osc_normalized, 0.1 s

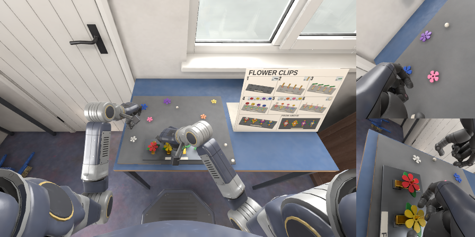R 352 42 28, -1 0 -100, 50 87 -1, 26, tips 16 18 107, 16 74 107, 6 44 66, -10 42 58, -22 41 53. L 473 202 59, -1 1 -100, -95 30 1, 28, tips 16 -17 107, 16 -76 107, 6 -44 74, -10 -40 66, -21 -39 59. Base. Head 0 56. Camera 104 1 628, 56 0 -83, 0 -100 0

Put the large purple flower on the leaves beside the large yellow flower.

[0.000, 0.001, 0.028, 0.000, 0.000, 0.000, 0.39, 0.000, 0.000, 0.000, 0.000, 0.000, 0.000, 0.000, 0.006, 0.008, 0.000, -0.006, 0.008, 0.000, 0.000, 0.000, 0.143, -0.006, 0.002, 0.011, -0.008, -0.180, 0.40, 0.000, 0.000, 0.000, 0.000, 0.000, 0.000, 0.000, 0.000, 0.000, 0.000, 0.000, 0.000, 0.000, 0.000, 0.000, 0.000, 0.000, 0.000, 0.000, 0.000]
